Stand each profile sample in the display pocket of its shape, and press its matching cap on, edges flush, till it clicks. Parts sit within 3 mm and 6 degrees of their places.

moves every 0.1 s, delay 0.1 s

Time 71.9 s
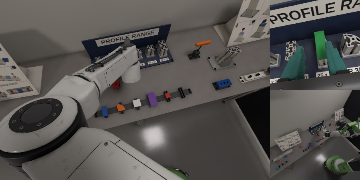C568 R479634352479557580597500525040e464545247

R483507439e482509437
R483509437501500500500e486506436
R482508437e491505436
R482508437
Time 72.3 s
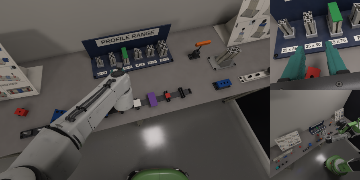C568 R471637322479556580597500525040e458548220

R482509437
R483509437
R482509437
R483509441501500500500
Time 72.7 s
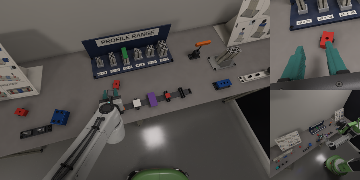C568 R463641296479556580597500525040e460548193

R485510447
R490508460
R493505475
R496503488
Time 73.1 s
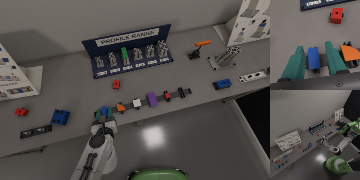C568 R460644281480555581597500525040e466549176

R498502495
R499501498
R500500499
hold
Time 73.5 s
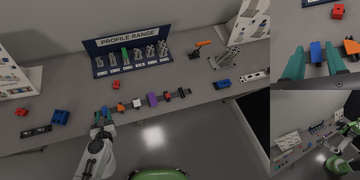C568 R459644280479555581597500525040e467550175

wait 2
R498507506
R496514512
R497515513
R497511510499500500473
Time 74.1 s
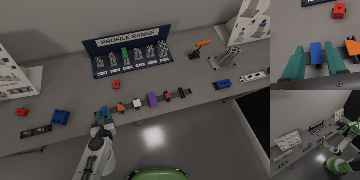C568 R458648283480555581597500525040e467554178

R498507505
R499503502
hold
hold
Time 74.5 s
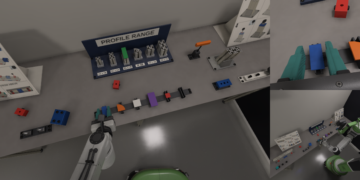C568 R458651285479556580597500525028e466555181

R500500500
hold
hold
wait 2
R500493500
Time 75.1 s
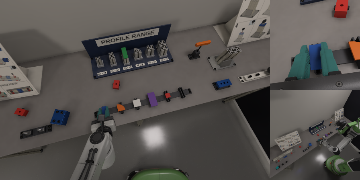C568 R458651285479556580597500525024e466555181

R500486501
R501482505
R502482513
R504483527e490491522
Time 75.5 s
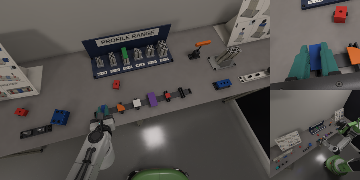C568 R458643289479556580597500525024e463549183

R506485540e488493535
R507486550e487493549
R507485555e488490556
R508485557e491489559
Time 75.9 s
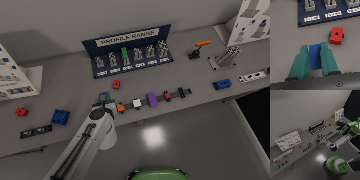C568 R461637310480556580597500525024e458546202

R509486558
R509488558
R509491557
R507495554
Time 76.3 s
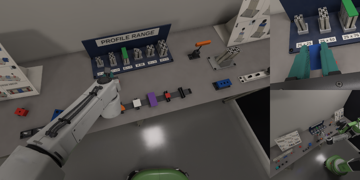C568 R464633334480556580597500525024e458542226

R507499547
R505501534
R503502521
R501502510
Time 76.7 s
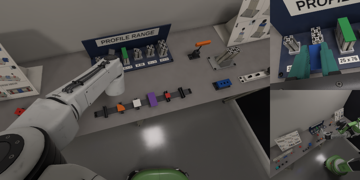C568 R466634347480556580597500525024e461542242

R501501504
hold
hold
hold
R498500510
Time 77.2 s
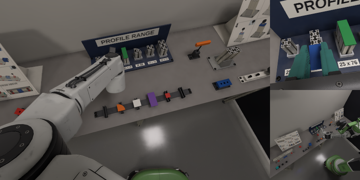C568 R466634348479556580597500525024e462542243

R495500520
R494500528
R492499529
R494501524
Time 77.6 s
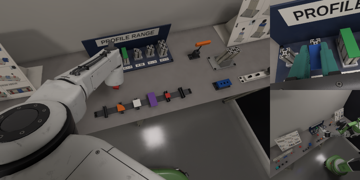C568 R463634360480556580597500525024e466541253

R496504515
R499507506
R500508502
R500508500
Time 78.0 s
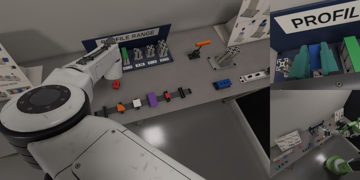C568 R463637363479556580597500525024e469544257

R500506500
R500503500
hold
hold
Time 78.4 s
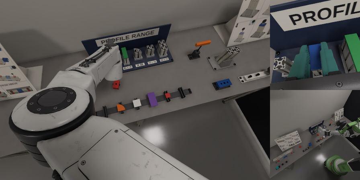C568 R463639363479556580597500525024e469545257

hold
R500503499
R500506499
R500507500
R500508500
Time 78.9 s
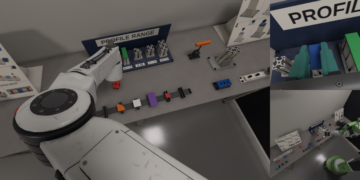C568 R462640363479555581597500525024e470547257

R500508500
hold
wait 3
R500504500499500500516
R500501500
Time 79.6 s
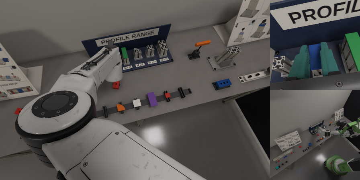C568 R462640363479555581597500525024e470547256

hold
R500500500
hold
hold
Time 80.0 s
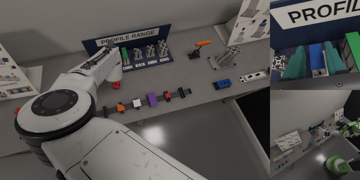C568 R462640363479556581597500525040e470547257

hold
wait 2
R501494496
R502487492
R503485488500499500500
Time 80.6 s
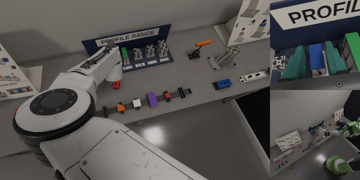C568 R463638362480556580597500525040e468544255

R504487484500497500513
R506493474500493500500
R508498463500489500500e489507471
R511503452499486500500e490516463
